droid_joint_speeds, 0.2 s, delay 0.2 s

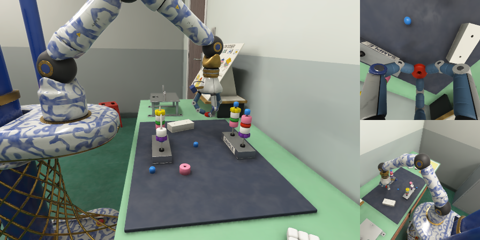R joints 15 41 22 89 -18 53 -79, 580 5 105, 1 0 -100, -4 100 0, 27, tips 0 -22 132, 18 10 132, -18 11 132. Torso joints 506. Base. Camera 361 -712 353, 14 93 -35, 99 -14 2

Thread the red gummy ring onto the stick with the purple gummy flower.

[0.49, -0.53, 0.07, 0.60, 0.18, -0.12, -0.39, 0.92, 0.000, 0.000, 0.000, 0.000, 0.000, 0.000, 0.000, 0.000, 0.000, 0.000, 0.000, 0.000, 0.00]
